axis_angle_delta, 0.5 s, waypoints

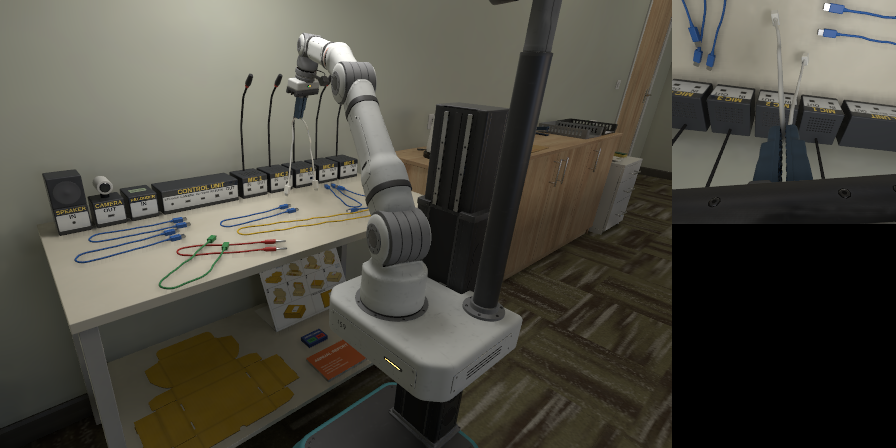R -145 -667 1115, 2 -27 -96, 98 21 -4, 4. Base. Camera 662 507 1301, -60 -70 -38, -77 63 3

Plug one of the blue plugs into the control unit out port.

position: -0.9 1.3 4.1; rotation: -0.97 0.25 0.00 4.5; gripper: 0.0
base: 0.0 0.0 0.0
